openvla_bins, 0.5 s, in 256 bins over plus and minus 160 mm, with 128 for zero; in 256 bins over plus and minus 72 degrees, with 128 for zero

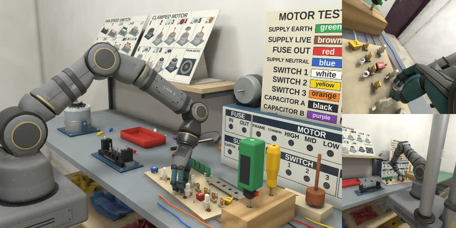R 32 204 932, 0 97 23, -49 20 -85, 18, tips 13 24 105, 20 55 106, 5 55 105. Base. Camera 442, 0 -97 -23

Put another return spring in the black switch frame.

128 128 128 128 128 128 27 128 133 128 128 123 128 128 125 128 128 128 128
